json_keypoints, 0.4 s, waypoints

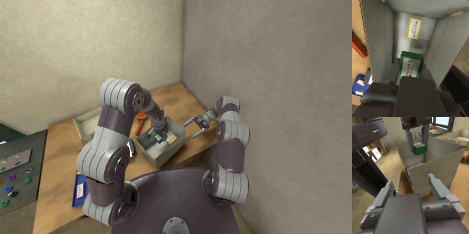R 407 -153 167, -39 88 -28, 92 40 -4, 94. L 383 37 186, -1 0 -100, -80 -59 1, 53. Base. Camera 15 -11 864, 60 -8 -80, -13 -99 0
{"right": {"points": [454.2, -258.5, 201.1, 355.0, -176.0, 169.8, 459.5, -130.8, 165.0]}, "left": {"points": [384.1, 36.8, 305.5, 353.4, 15.0, 185.9, 411.9, 58.2, 185.1]}, "base": [0.0, 0.0, 0.000]}

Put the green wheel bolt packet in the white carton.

{"right": {"points": [455.4, -258.7, 200.7, 356.1, -176.2, 169.4, 460.6, -131.0, 164.5]}, "left": {"points": [383.7, 37.1, 210.4, 353.8, 15.9, 90.8, 410.7, 57.9, 90.0]}, "base": [0.1, -0.2, 0.000]}
